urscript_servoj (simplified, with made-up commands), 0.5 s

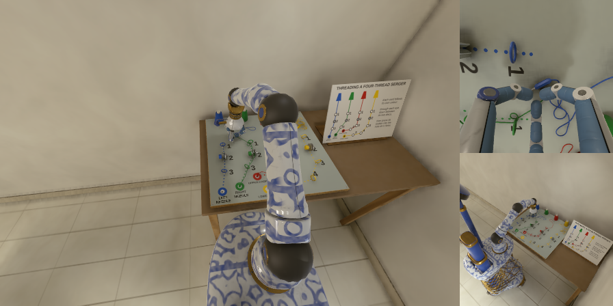R joints 5 49 16 74 -12 57 36, 636 52 807, 4 4 -100, 91 -40 2, 13, tips 0 -15 132, 12 7 133, -12 7 133. Torso joints 437. Base. Head -6 51. Camera 15 143 1455, 62 -7 -78, -11 -99 0
servoj([0.0889, 0.8498, 0.2794, 1.2900, -0.2119, 0.9896, 0.6241])
rq_move(232)
set_thumb([0.000, -0.015, 0.132])
set_index([0.012, 0.007, 0.133])
set_middle([-0.012, 0.007, 0.133])
set_torso([0.437])
set_base([0.000, 0.000, 0.0000])
set_head([-0.1133, 0.8974])

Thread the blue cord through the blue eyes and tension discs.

servoj([0.0432, 0.8223, 0.1900, 1.3228, -0.1288, 0.9565, 0.9460])
set_index([0.013, 0.007, 0.132])
set_middle([-0.013, 0.007, 0.132])
set_head([-0.1115, 0.8973])
